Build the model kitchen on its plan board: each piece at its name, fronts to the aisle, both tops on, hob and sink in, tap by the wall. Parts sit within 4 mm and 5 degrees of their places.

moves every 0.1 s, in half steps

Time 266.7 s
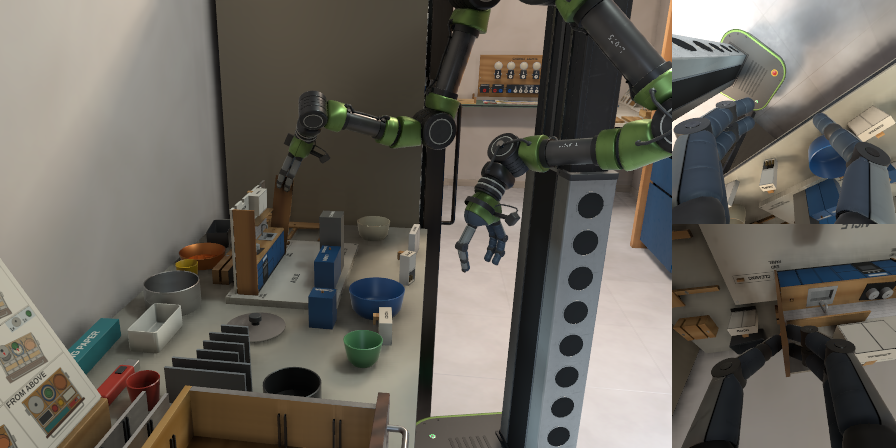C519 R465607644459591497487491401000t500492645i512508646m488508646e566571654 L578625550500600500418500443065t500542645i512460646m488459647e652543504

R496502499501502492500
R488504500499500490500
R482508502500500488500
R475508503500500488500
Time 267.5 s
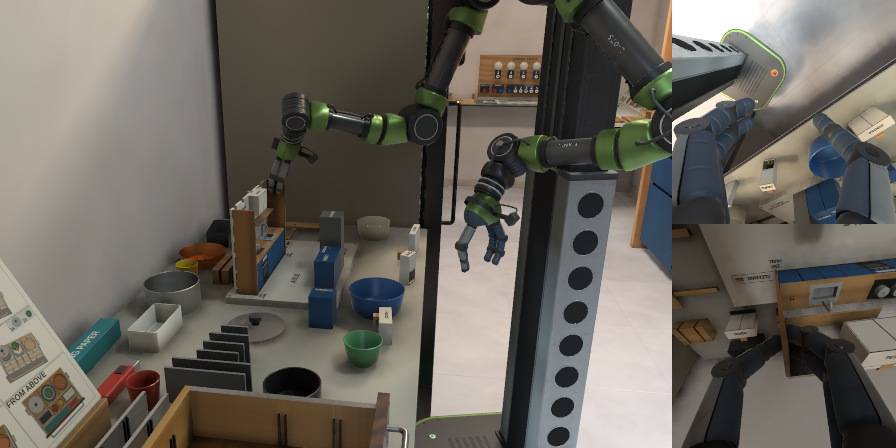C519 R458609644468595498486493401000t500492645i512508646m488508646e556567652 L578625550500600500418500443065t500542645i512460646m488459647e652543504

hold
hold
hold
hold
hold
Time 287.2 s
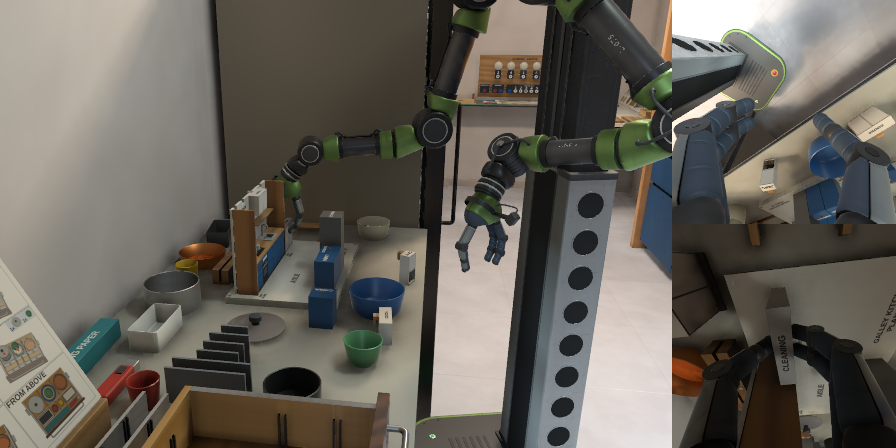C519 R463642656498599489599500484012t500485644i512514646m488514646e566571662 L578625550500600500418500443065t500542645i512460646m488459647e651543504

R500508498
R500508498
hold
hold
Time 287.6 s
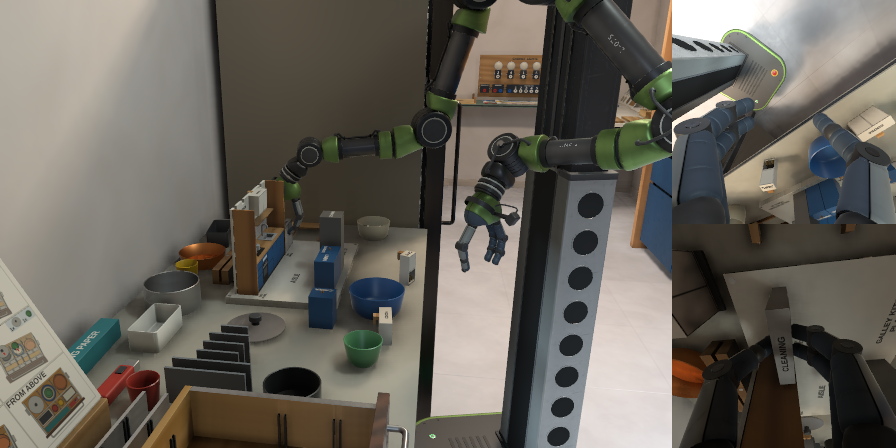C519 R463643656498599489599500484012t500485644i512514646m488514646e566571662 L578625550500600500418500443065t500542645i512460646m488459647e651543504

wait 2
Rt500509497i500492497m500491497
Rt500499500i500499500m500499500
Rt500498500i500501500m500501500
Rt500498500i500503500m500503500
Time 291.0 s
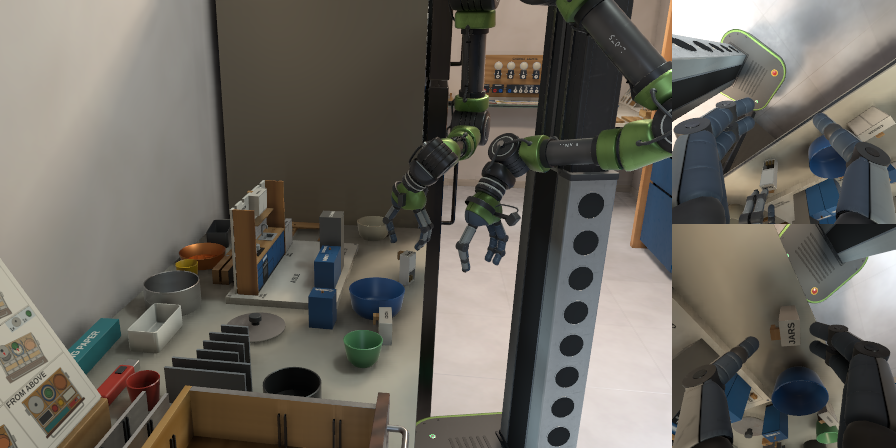C519 R545634606500600500584501446056t500463646i512536647m488536647e596573675 L578625550500600500418500443065t500542645i512460646m488459647e651543504

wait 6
R500500502
hold
hold
R498524502
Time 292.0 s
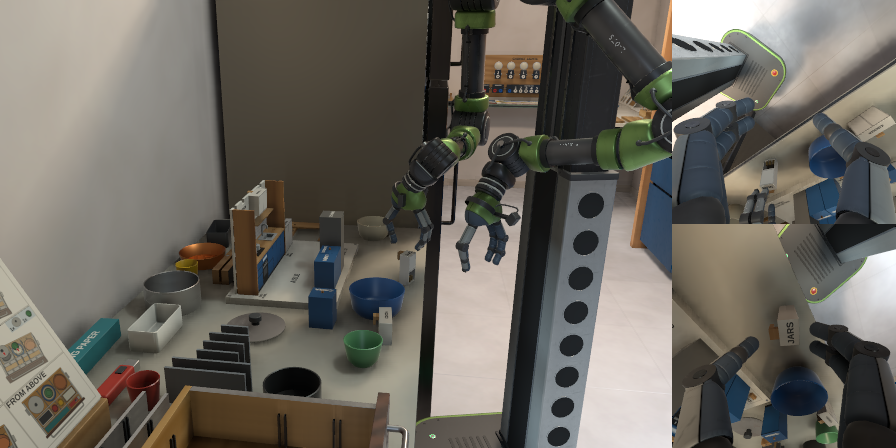C519 R545634606500600500584500446056t500463646i512536647m488536647e595573674 L578625550500600500418500443065t500542645i512460646m488459647e651543504

R498546502
R498558502
R500552500
R500536500
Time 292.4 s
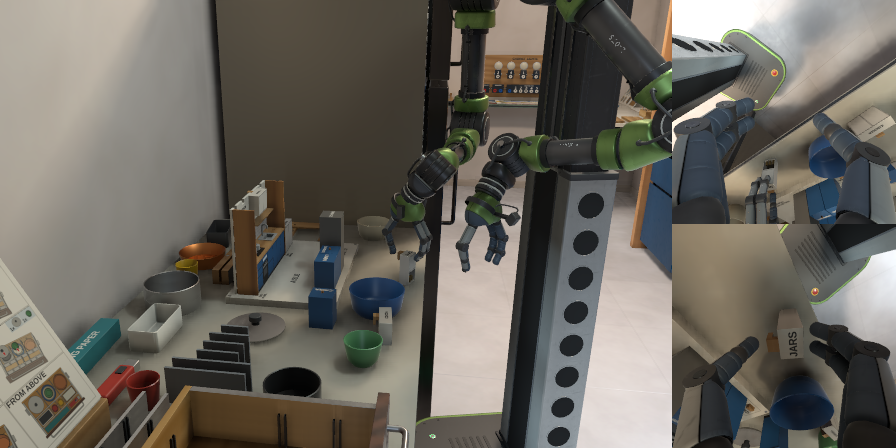C519 R544642606500600501584500446056t500463646i512536647m488536647e595573673 L578625550500600500418500443065t500542645i512460646m488459647e651543504

hold
hold
Rt500504500i500496500m500495500
Rt500505500i500495500
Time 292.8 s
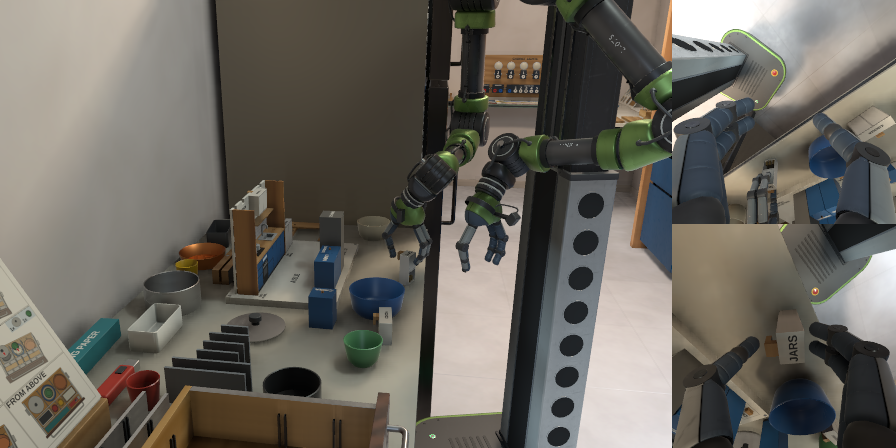C519 R544644606500600500584500446053t500465646i512535647m488534647e595573673 L578625550500600500418500443065t500542645i512460646m488459647e651543504

Rt500505500i500495500m500495500
Rt500505500i500495500m500494500
Rt500506500i500495500m500494500
Rt500506500i500495500m500494500
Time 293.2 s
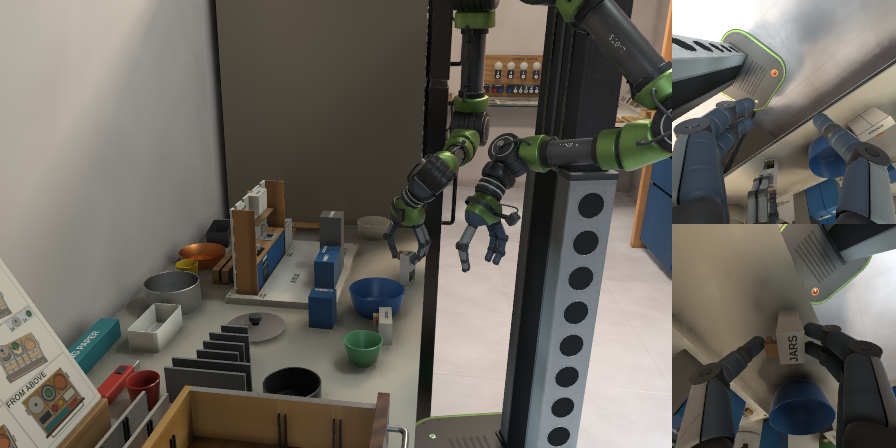C519 R544644606500600500584500446040t500471646i512529647m488528647e595573673 L578625550500600500418500443065t500542645i512460646m488459647e651543504

Rt500506500i500495500m500494500
Rt500501500i500495500m500499500
Rt500504499i500498500m500497499
Rt500511496i500493498m500492497
R500500502t500518494i500489497m500487496
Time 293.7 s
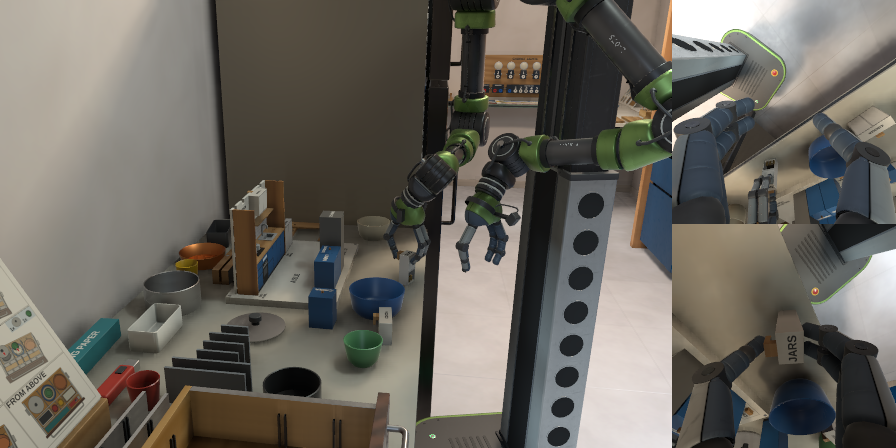C519 R544644606500600500584500446036t500473646i512527647m488526647e595573673 L578625550500600500418500443065t500542645i512460646m488459647e651543504

Rt500518494i500487496m500485496
R500498502i500486496m500485496
R500490502
R500480502
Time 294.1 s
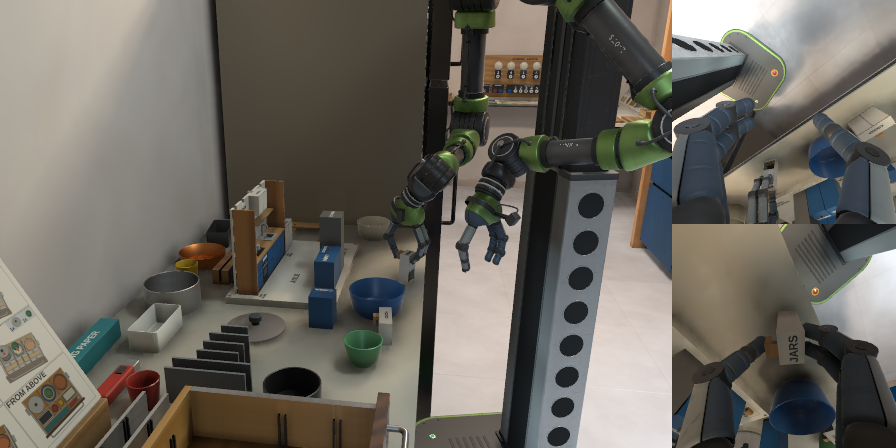C519 R544643606500600500584500446034t500475645i512526647m488526647e595573673 L578625550500600500418500443065t500542645i512460646m488459647e651543504

R500472502
R502470502
R500476500
R500484500
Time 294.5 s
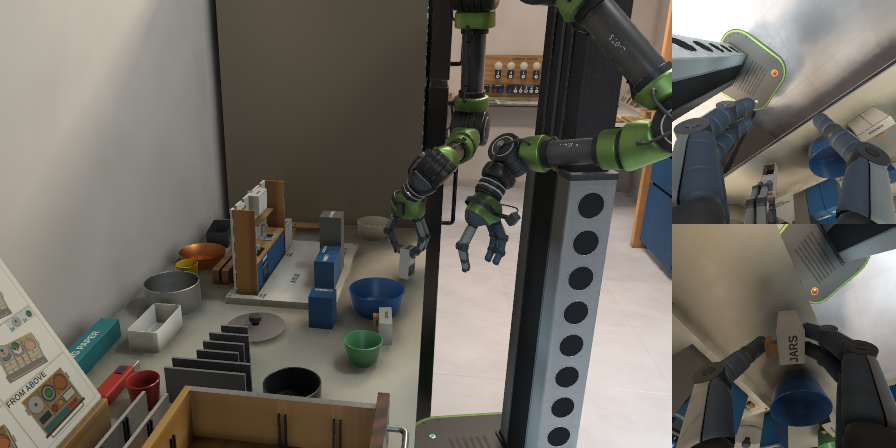C519 R544639606500600500584500446034t500475645i512526647m488526647e595573674 L578625550500600500418500443065t500542645i512460646m488459647e651543504

hold
hold
hold
hold
R500474502
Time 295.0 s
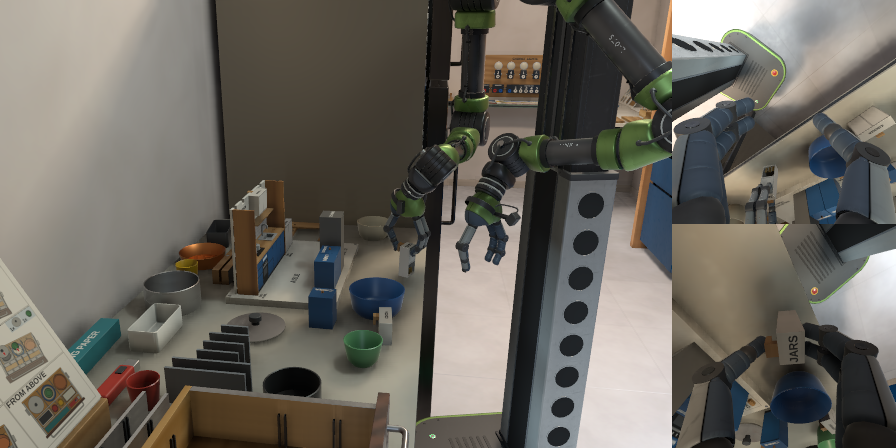C519 R544638606500600500584500446034t500475645i512526647m488526647e595573674 L578625550500600500418500443065t500542645i512460646m488459647e651543504

R492450501
R462428495500496500500
R429422487502492498500
R394426480504488499500
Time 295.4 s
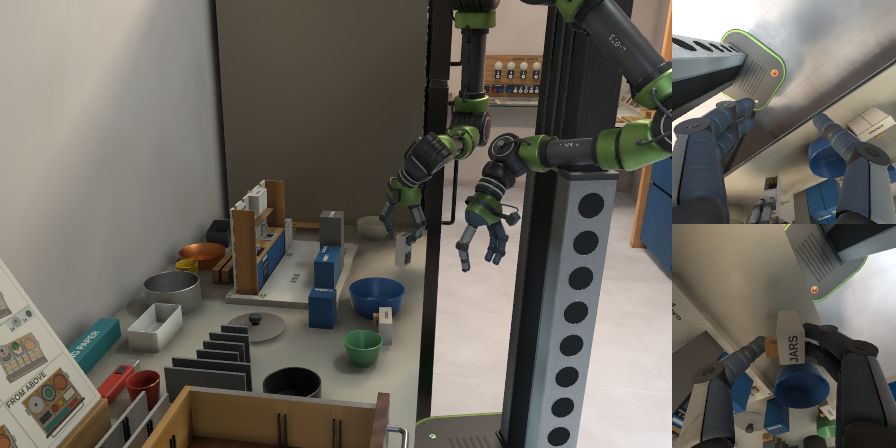C519 R540629605500600500585500448034t500475645i512526647m488526647e595573671 L578625550500600500418500443065t500542645i512460646m488459647e651543504

R372436475506484499500
R360444474506484499500
R354448473506482499500
R354448473506482499500
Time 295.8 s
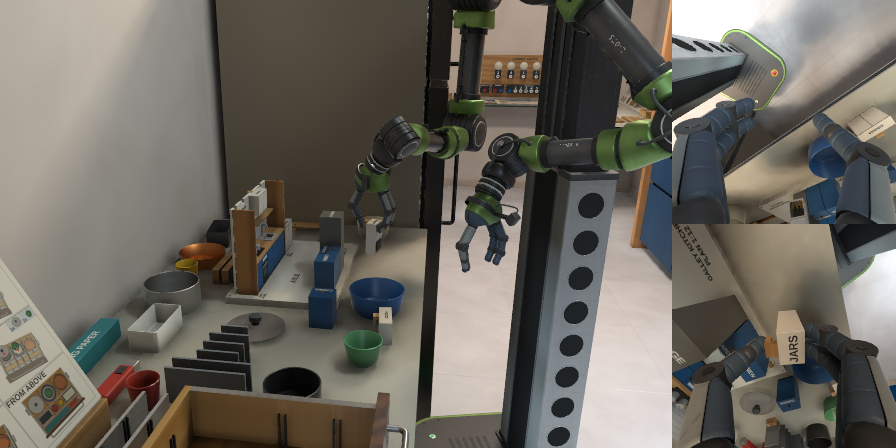C519 R519620600502600504589500455034t500475645i512526647m488526647e587574658 L578625550500600500418500443065t500542645i512460646m488459647e651543504

R354448475506482499500
R354448475506482499500
R354448475506482499500
R354446473504482499500
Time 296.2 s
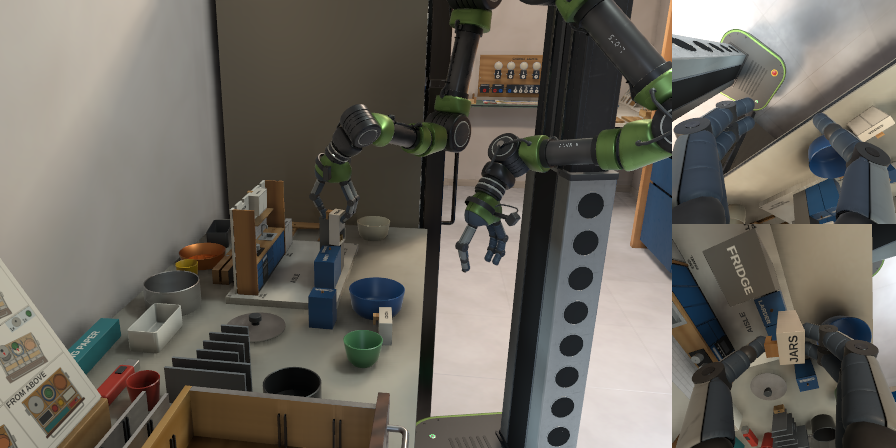C519 R496612596503600508593500464034t500475645i512526647m488526647e572571645 L578625550500600500418500443065t500542645i512460646m488459647e651543504

R354446473504482499500
R354446473504482499500
R356448473504482499500
R356448475504482499500
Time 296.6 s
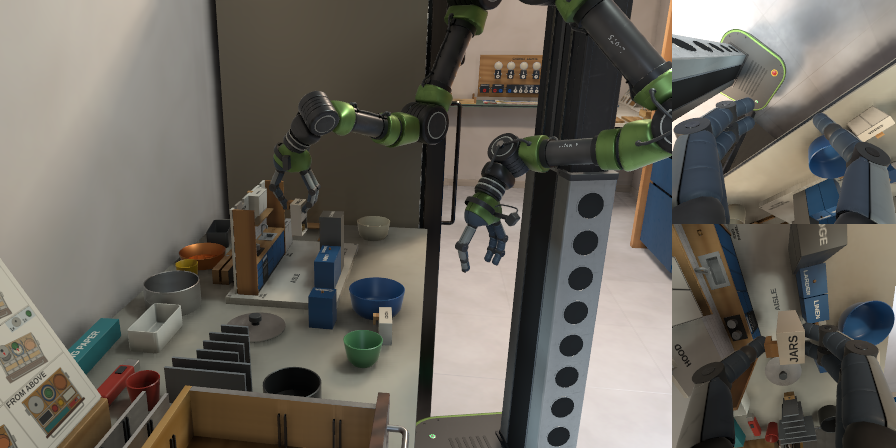C519 R473604591504599511596499474034t500475645i512526647m488526647e554562634 L578625550500600500418500443065t500542645i512460646m488459647e651543504

R358448475504482499500
R364456474504484499500
R378468476504486501500
R410492480502490500500
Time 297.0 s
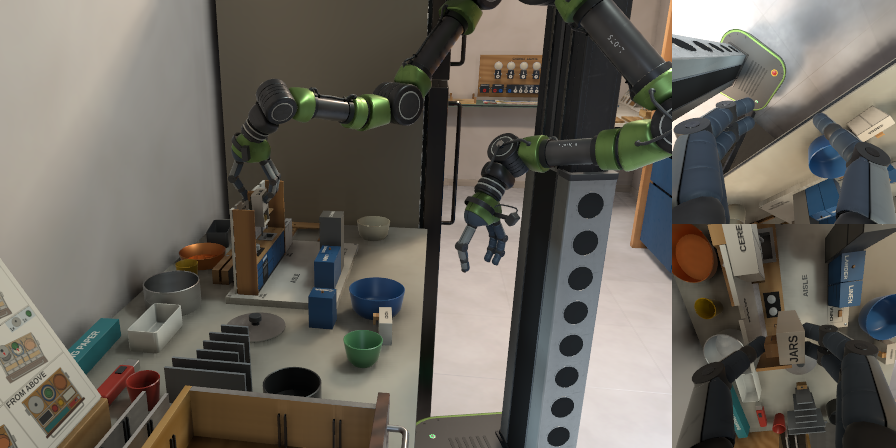C519 R450597586505599514598498482034t500475645i512526647m488526647e536548625 L578625550500600500418500443065t500542645i512460646m488459647e651543503

R445512485
R475518491
R490514497
hold
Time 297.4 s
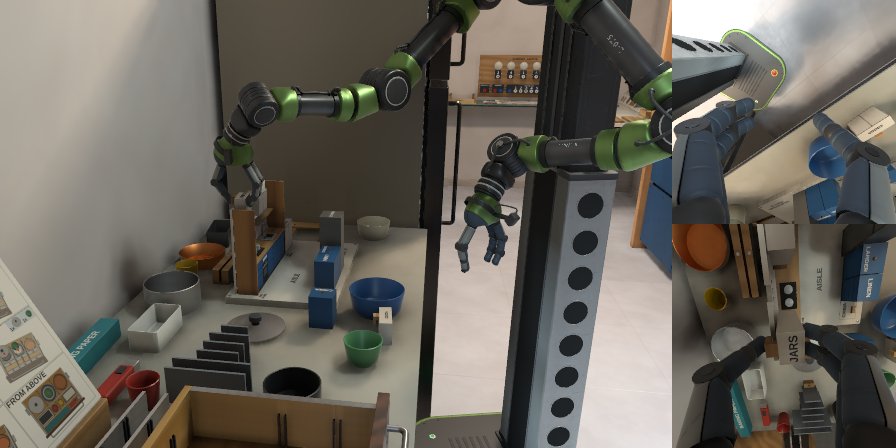C519 R443599584504599515599498485034t500475645i512526647m488526647e530540622 L578625550500600500418500443065t500542645i512460646m488459647e651543503

hold
hold
hold
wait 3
R506496503
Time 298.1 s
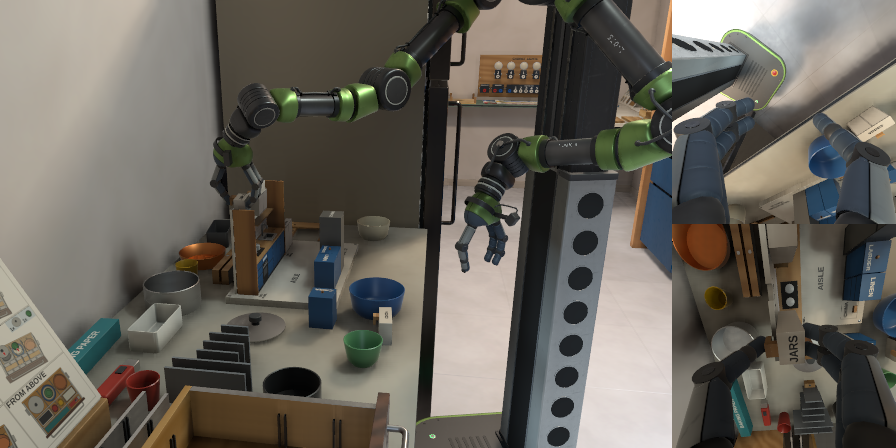C519 R443600584504599514599498485034t500475645i512526647m488526647e530540622 L578625550500600500418500443065t500542645i512460646m488459647e651543503

hold
hold
hold
hold
R499500504502500500500
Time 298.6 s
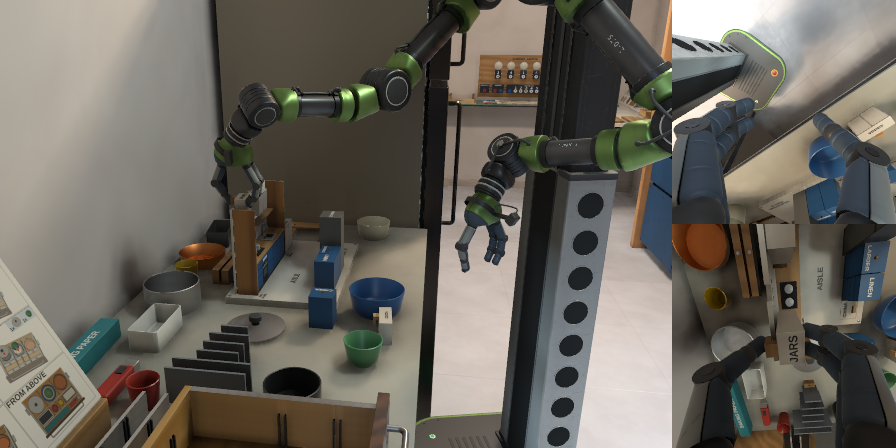C519 R443600584504599514599498485034t500475645i512526647m488526647e530541622 L578625550500600500418500443065t500542645i512460646m488459647e651543503

R498502504
R496504503
R498508504
R499510504
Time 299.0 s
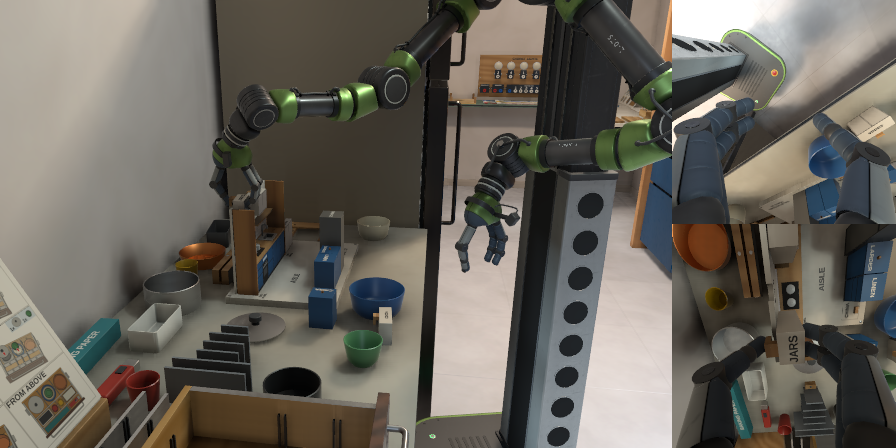C519 R442601584504599515599499485034t500475645i512526647m488526647e529540622 L578625550500600500418500443065t500542645i512460646m488459647e651543503

R504512502t500516495i500485495
R504512502
R504512501
R504508501
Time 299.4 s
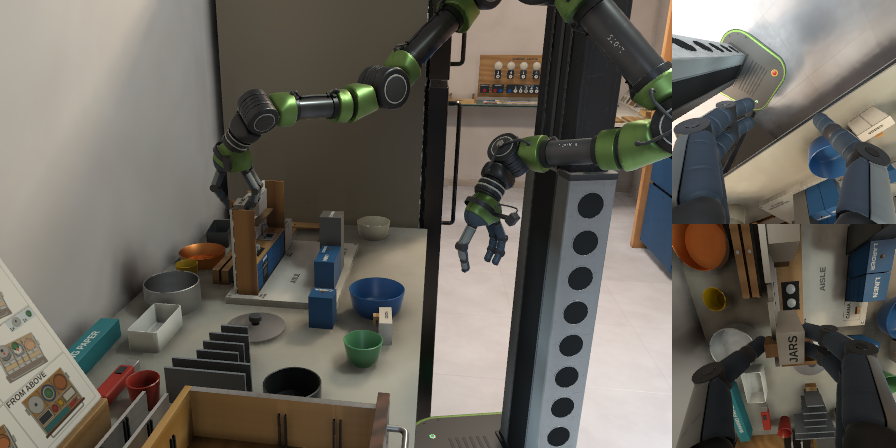C519 R442603584504599515599499485034t500474645i512526646m488526647e529539621 L578625550500600500418500443065t500542645i512460646m488459647e651543503

R504504499
R502502496498498500500
R502500496494500501500
R502500498488500502500
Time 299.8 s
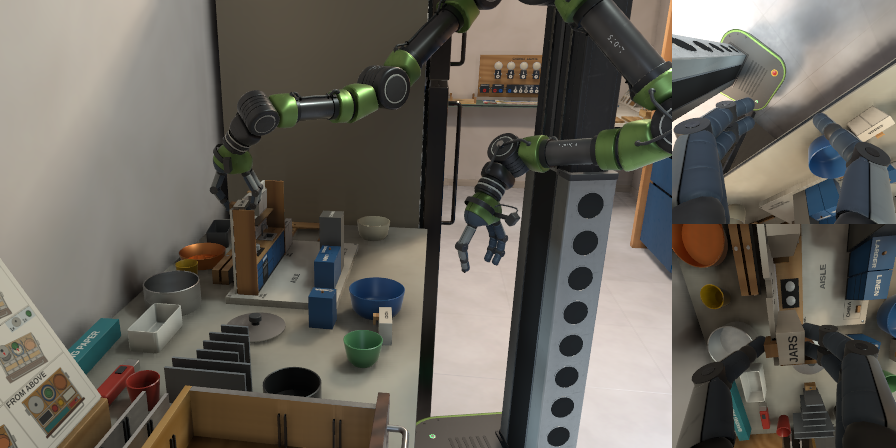C519 R442604583504599514599498485034t500474645i512526646m488526647e529539621 L578625550500600500418500443065t500542645i512460646m488459647e651543503

R502502502481500504500
R503504506479500503500
R503506506481500504500
R503510506488500502500
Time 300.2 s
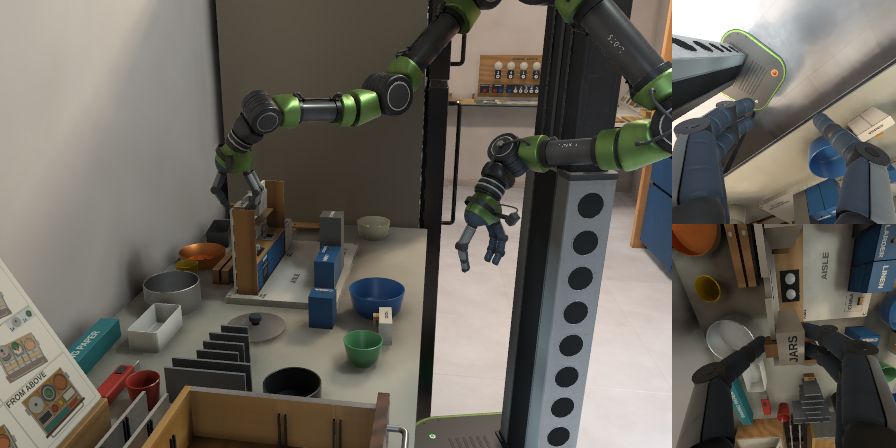C519 R443604584502600504599499485034t500474645i512526646m488526647e532544625 L578625550500600500418500443065t500542645i512460646m488459647e651543503

R501512504
R501510504
hold
hold
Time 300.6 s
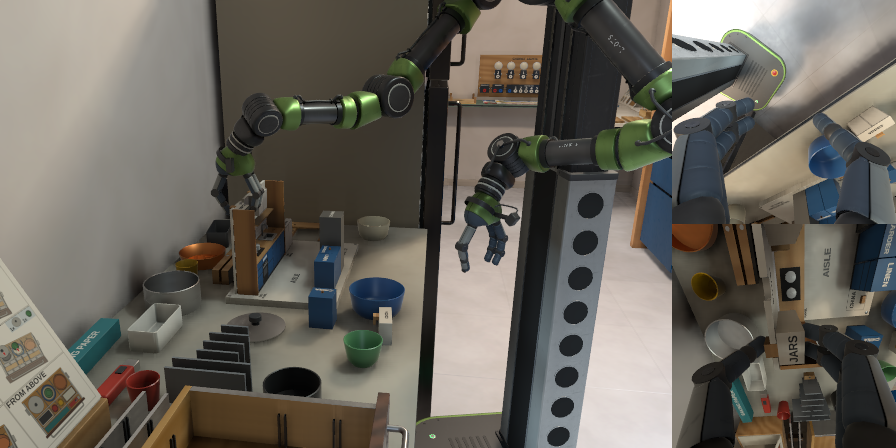C519 R442606584501600502599499485034t500474645i512526646m488526647e532545626 L578625550500600500418500443065t500542645i512460646m488459647e651543503

hold
hold
Rt500508498i500493498m500492498
Rt500500501i500499500m500499500
Rt500498500i500501500m500501500
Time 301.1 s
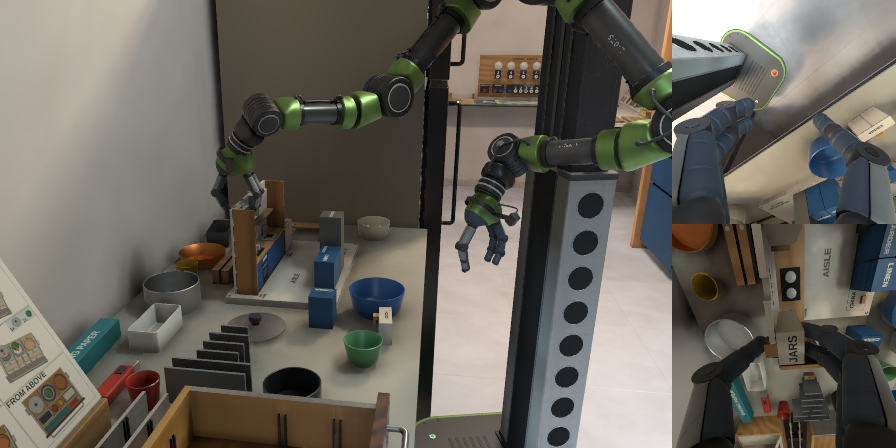C519 R442606584501600502599499485037t500473646i512527646m488526647e532545626 L578625550500600500418500443065t500542645i512460646m488459647e651543503

Rt500498500i500503500m500503500
Rt500497499i500504500m500504500
Ri500503500
Rt500498500i500501500
hold
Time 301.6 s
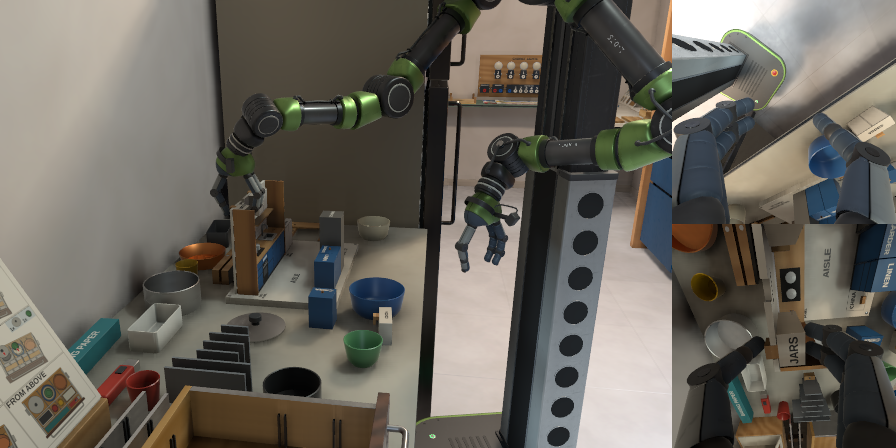C519 R442606584501600502599499485043t500470645i512530646m488530647e532545626 L578625550500600500418500443065t500542645i512460646m488459647e651543503

R502484502t500496501i500503500m500503500
R502464502
R502436502
R502414502t500499500
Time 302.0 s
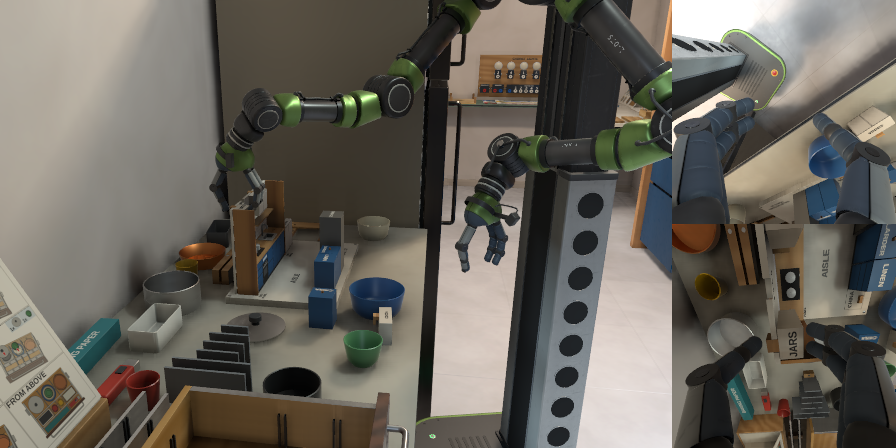C519 R442602584501600502599499485049t500466646i512532646m488532647e533545626 L578625550500600500418500443065t500542645i512460646m488459647e651543503

R519412492498500500500
R546428476494498499500
R578466458490498499500t500497500i500503500m500503500
R602510445488496500500
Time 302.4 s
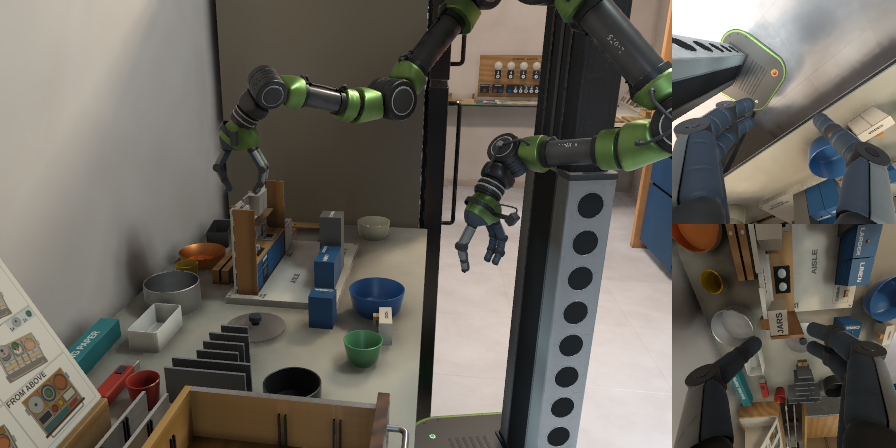C519 R448591581501600499599499486050t500466646i512533646m488533647e536548626 L578625550500600500418500443065t500542645i512460646m488459647e651543503

R615544436488496500500
R622564431486496502500
R624572431486496502500
R624574431486496502500
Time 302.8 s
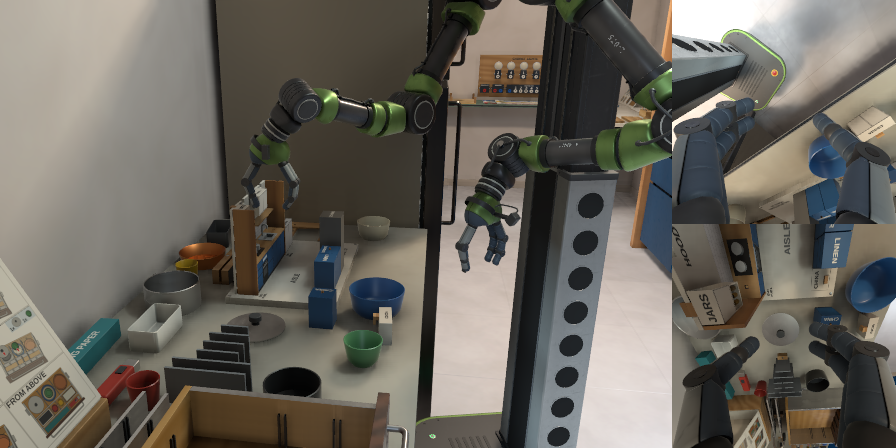C519 R466599570500600492599499488055t500463646i512535646m488535647e548557627 L578625550500600500418500443065t500542645i512460646m488459647e651543503

R624574431486496500500
R624574431486496500500
R624574429486496500500
R624576429486496502500
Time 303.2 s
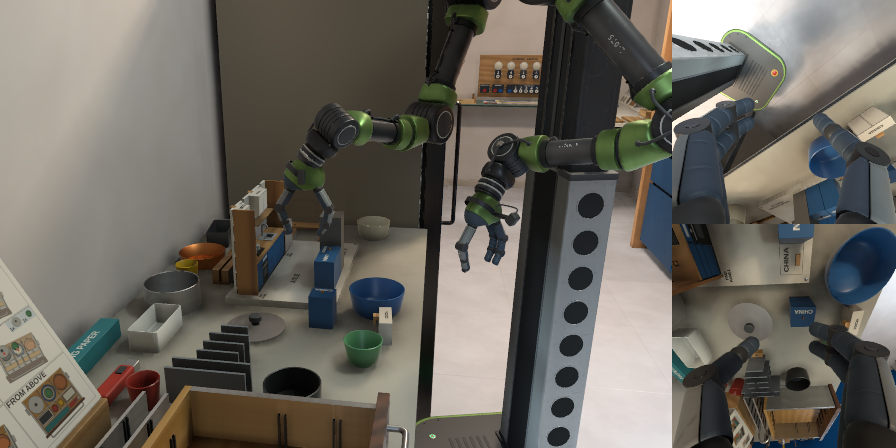C519 R485611558500599485600499490055t500463646i512535646m488535647e560563629 L578625550500600500418500443065t500542645i512460646m488459647e651543503

R624574431486496502500
R624576431486496502500
R624574431484496502500
R622574431484496502500
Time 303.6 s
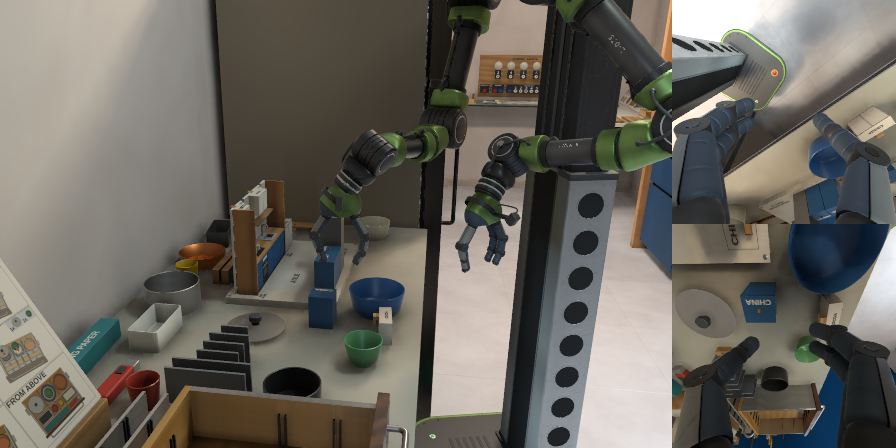C519 R504623546499597478600499492055t500463646i512535646m488535647e569566630 L578625550500600500418500443065t500542645i512460646m488459647e651543504

R617574435486496502500
R607574439488496502500
R585566455490498501500
R554556473
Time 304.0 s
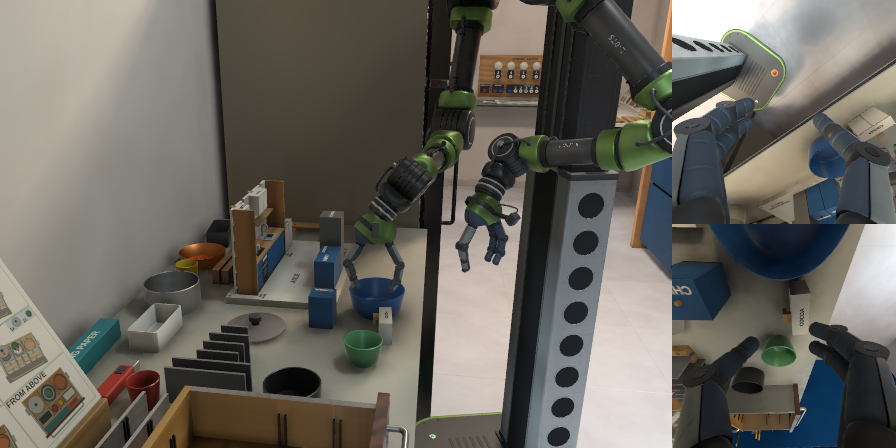C519 R521635536498596471600500494055t500463646i512535646m488535647e575567629 L578625550500600500418500443065t500542645i512460646m488459647e651543504

R528540487
R511526495
hold
R500506502
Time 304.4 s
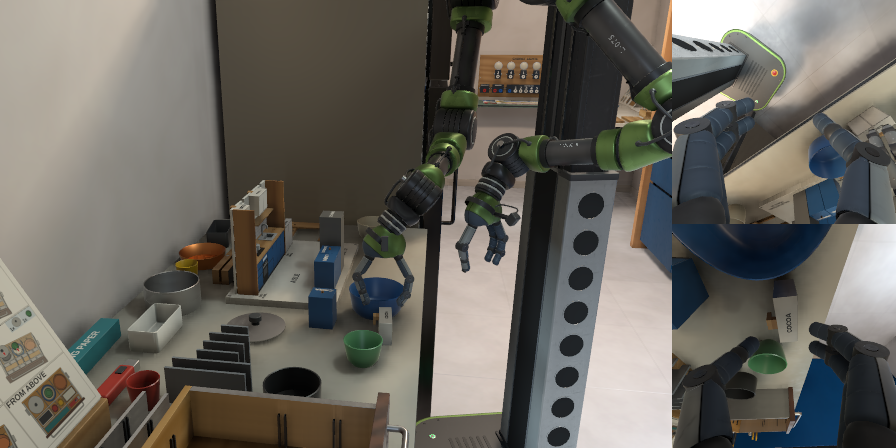C519 R525640534498595469600500494055t500463646i512535646m488535647e576566628 L578625550500600500418500443065t500542645i512460646m488459647e651543503

hold
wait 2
R502498502
hold
R502508502
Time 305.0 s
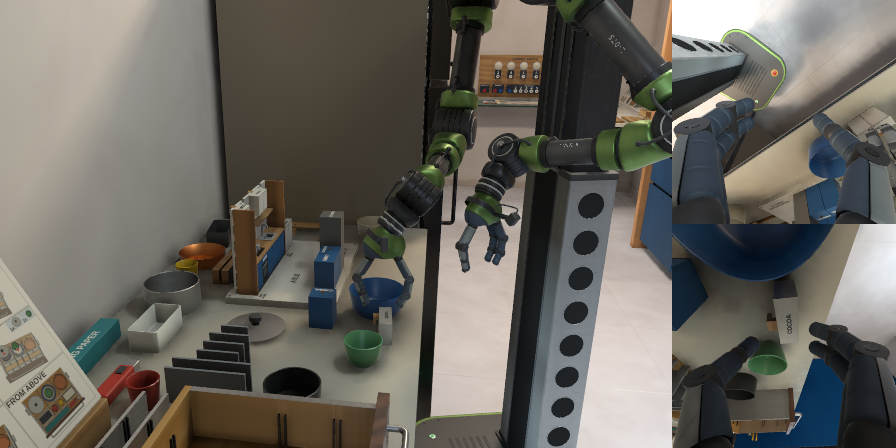C519 R525640534498595469600500494055t500463646i512535646m488535647e576566628 L578625550500600500418500443065t500542645i512460646m488459647e651543503

R500524502
R500538502
R498546502
R500544502
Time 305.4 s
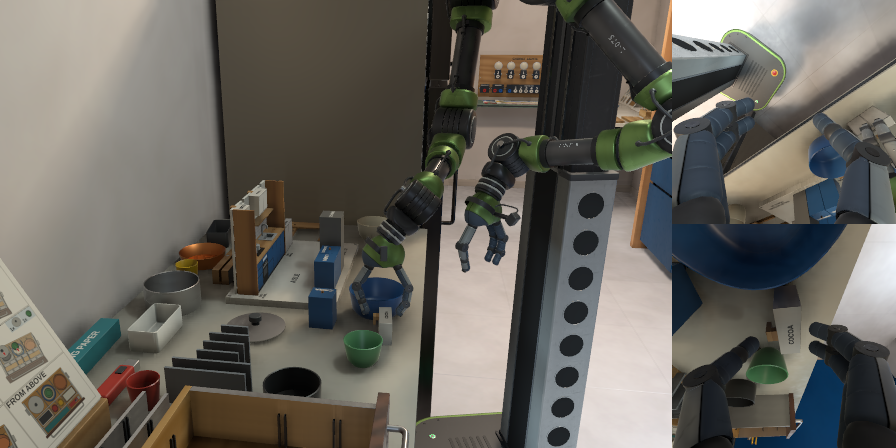C519 R524646534498595469600500494055t500463646i512535646m488535647e575566626 L578625550500600500418500443065t500542645i512460646m488459647e651543503

R500538502
R500526502
R502516502
hold
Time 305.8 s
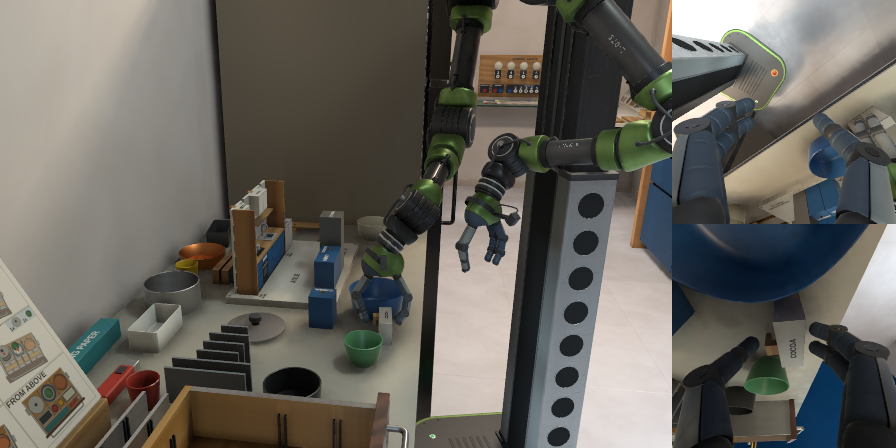C519 R524651534498595469600500494055t500463646i512535646m488535647e574565624 L578625550500600500418500443065t500542645i512460646m488459647e651543503

hold
Rt500505500i500495500m500495500
hold
Rt500505500m500495500
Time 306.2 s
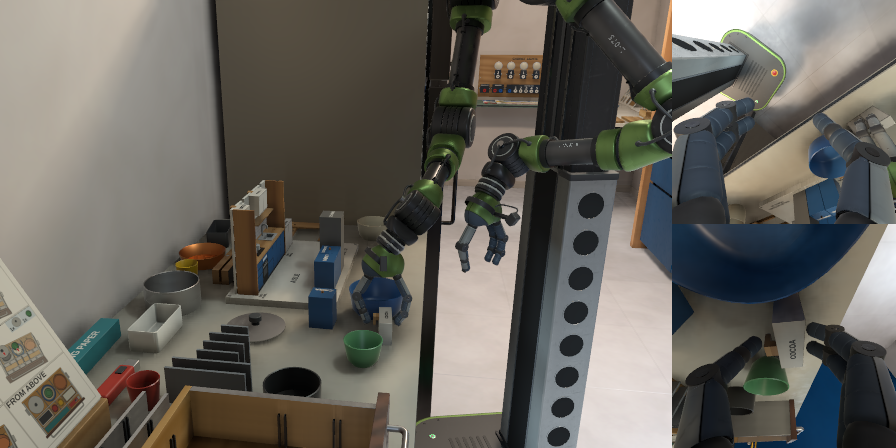C519 R524651534498595469600500494048t500467646i512532646m488532647e574564624 L578625550500600500418500443065t500542645i512460646m488459647e651543503

Rt500505500i500495500m500495500
Rt500505500i500495500m500495500
Rt500506500i500495500m500495500
Rt500506500i500495500m500495500
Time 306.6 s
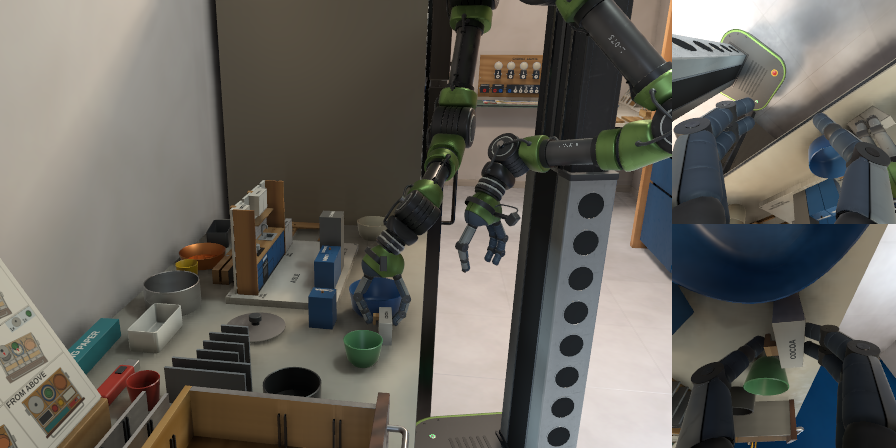C519 R524651534498595469600500494037t500473646i512527647m488527647e574564624 L578625550500600500418500443065t500542645i512460646m488459647e651543503

Rt500501500i500495500m500498500
Rt500506498i500496499m500495499
Rt500513495i500491497m500490497
Rt500519493i500488496m500486496
Ri500487496
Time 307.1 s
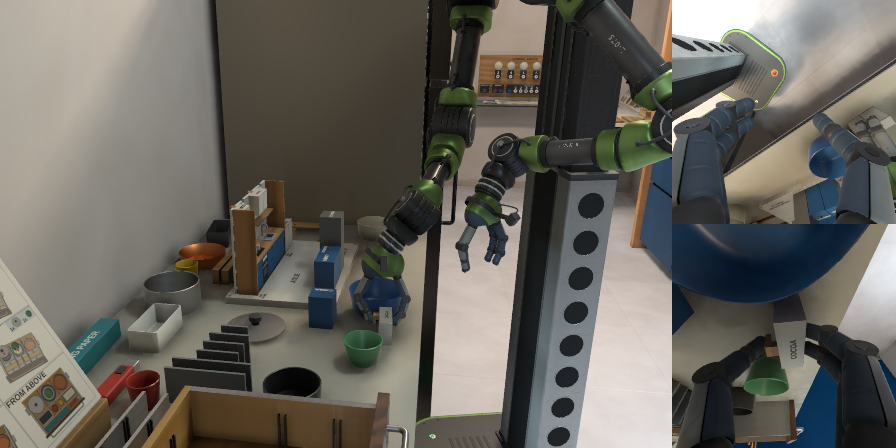C519 R524651534498595469600500494035t500475645i512526646m488526647e574564624 L578625550500600500418500443065t500542645i512460646m488459647e651543503

R500492502m500485496
R502484502t500516495i500486496
R502474502
R502468502
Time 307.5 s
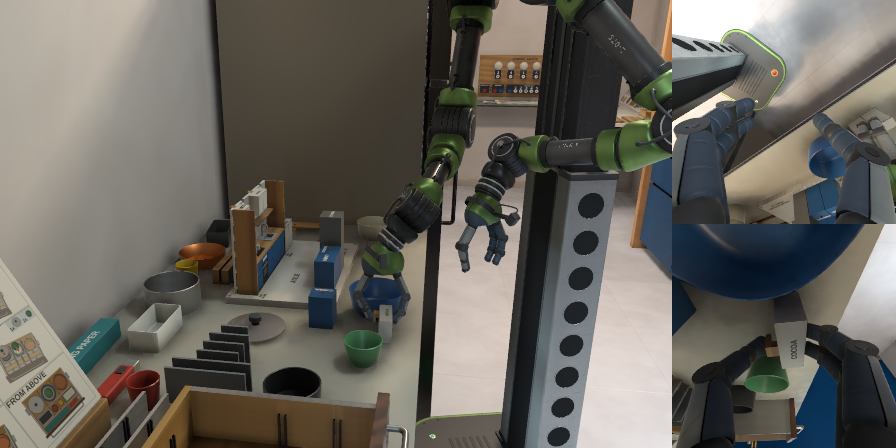C519 R524649534498595469600500494034t500475645i512526646m488526647e574565625 L578625550500600500418500443065t500542645i512460646m488459647e651543503

R502470502
hold
R500488500
R500494502
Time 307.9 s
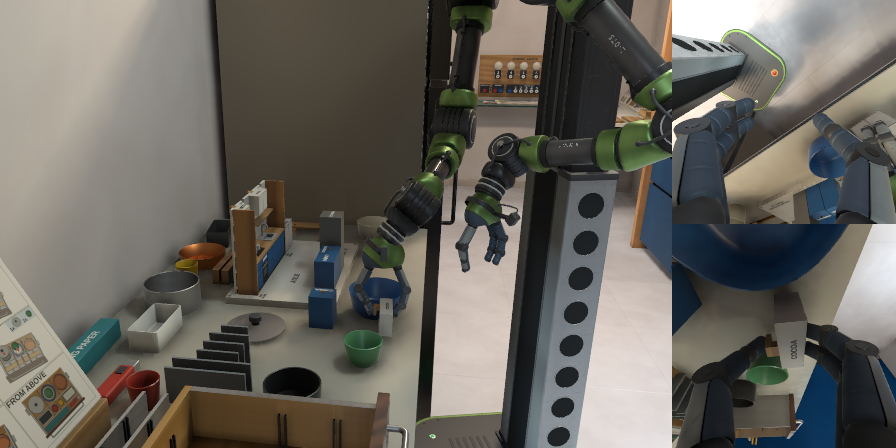C519 R524646534498595469600500494034t500475645i512526646m488526647e575566626 L578625550500600500418500443065t500542645i512460646m488459647e651543503

hold
hold
hold
hold
R502470502
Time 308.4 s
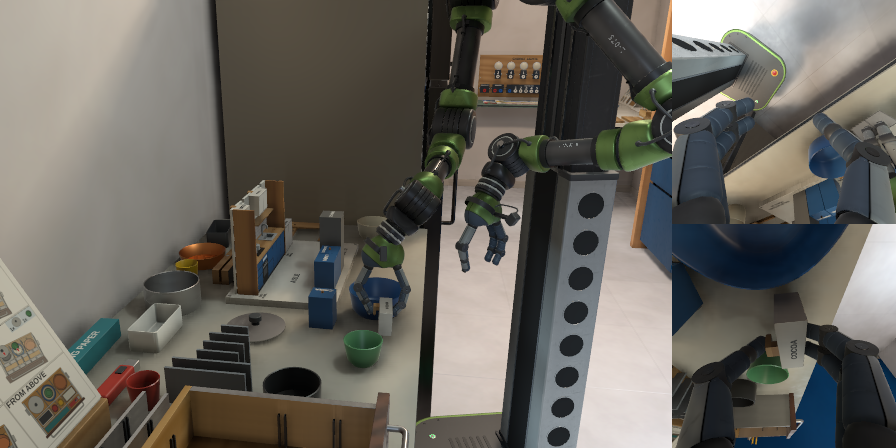C519 R524645534498595469600500494034t500475645i512526646m488526647e575566626 L578625550500600500418500443065t500542645i512460646m488459647e651543503

R499440504
R494400511
R482376528
R465372554
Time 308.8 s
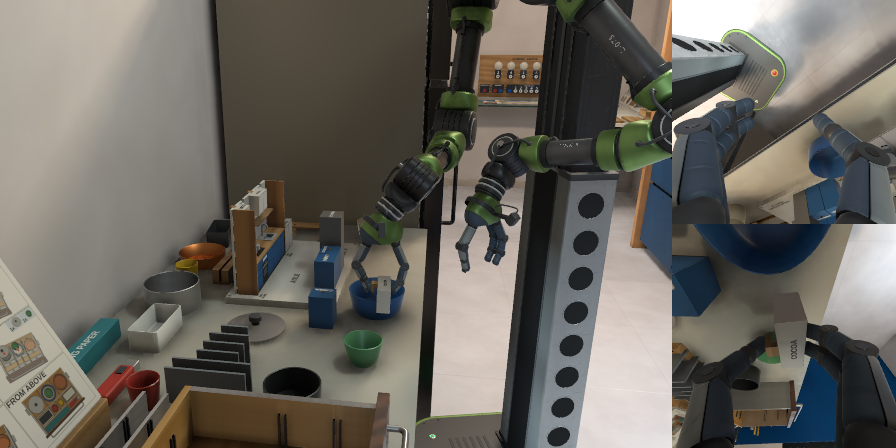C519 R523630536498595469600500494034t500475645i512526646m488526647e576567630 L578625550500600500418500443065t500542645i512460646m488459647e651543503

R445384584
R428406608502502498500
R416424622
R411438630502504498500
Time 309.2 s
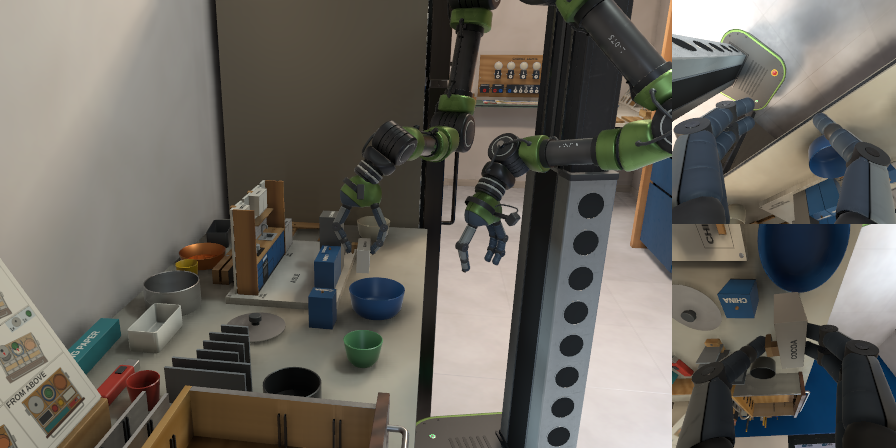C519 R511615552499595470600499493034t500475645i512526646m488526647e576570639 L578625550500600500418500443065t500542645i512460646m488459647e651543503

R408442631502504500500
R408444631502504500500
R410444632504504501500
R408444631
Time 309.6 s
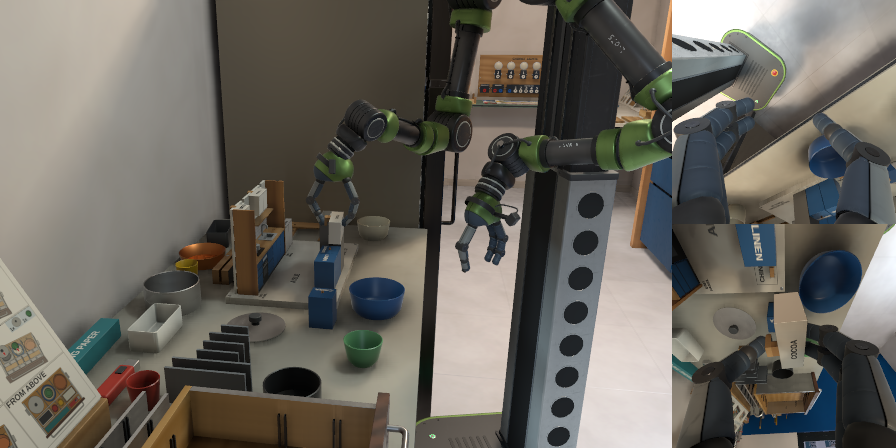C519 R496607573499596471600499491034t500475645i512526646m488526647e575572646 L578625550500600500418500443065t500542645i512460646m488459647e651543504

R408446633502504498500
R408446633502504498500
R408446633
R408444633502504500500
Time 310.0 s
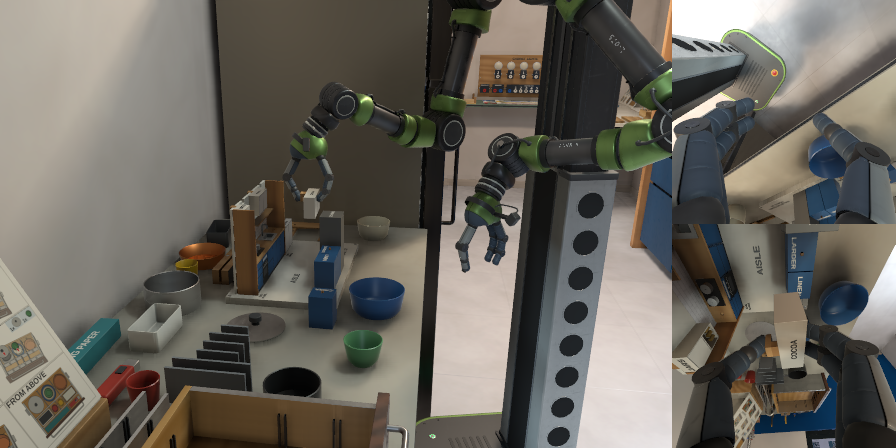C519 R481598593499596472599498489034t500475645i512526646m488526647e571571650 L578625550500600500418500443065t500542645i512460646m488459647e652543504

R408444633504504501500
R410444634
R408444633504504501500
R410444634
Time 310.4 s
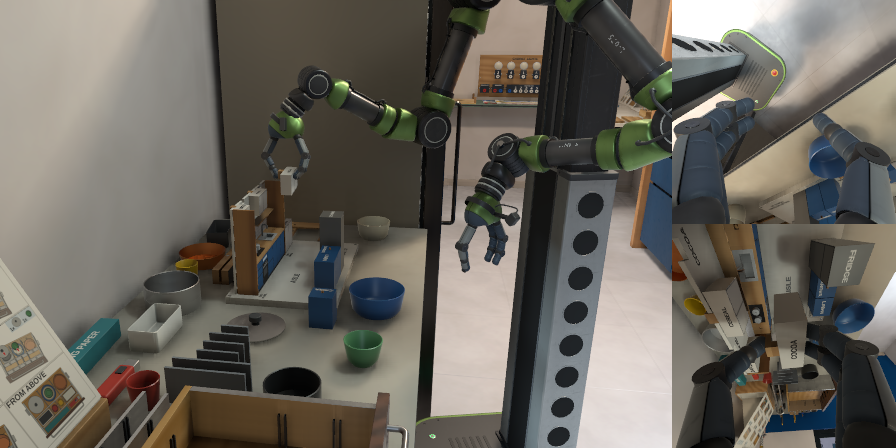C519 R467590614499596473599498487034t500475645i512526646m488526647e562569652 L578625550500600500418500443065t500542645i512460646m488459647e651543504

R410448632502504498500
R420468619
R433494600
R457520567502502500500
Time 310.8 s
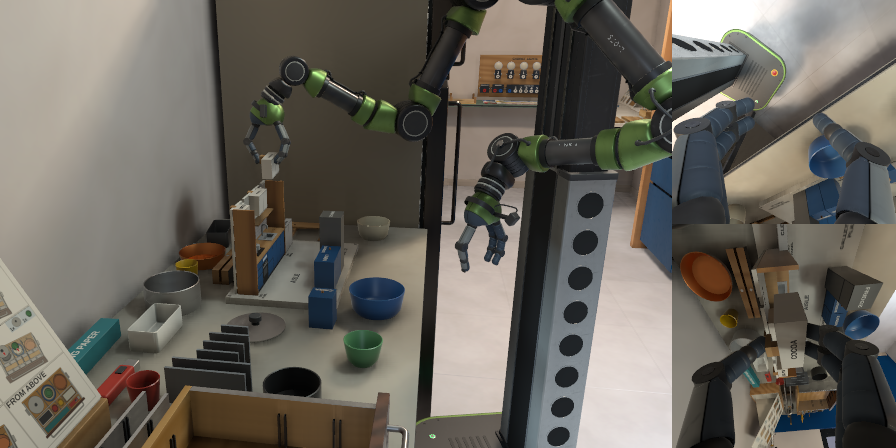C519 R454586632500596474599497486034t500475645i512526646m488526647e551565656 L578625550500600500418500443065t500542645i512460646m488459647e651543504

R479532538
R494530515
R501520504t500515496i500485496m500484495
hold
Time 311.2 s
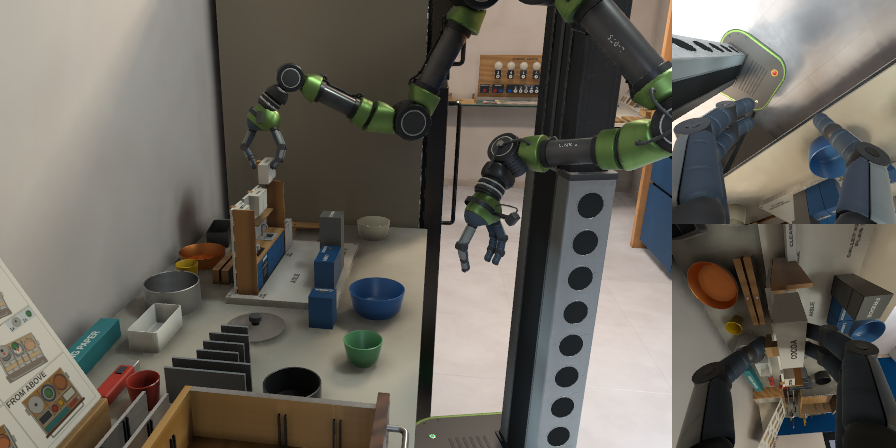C519 R452590635499597474599497486034t500475645i512526646m488526647e550565657 L578625550500600500418500443065t500542645i512460646m488459647e651543503

hold
hold
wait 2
R502504500502500502500
R504508501
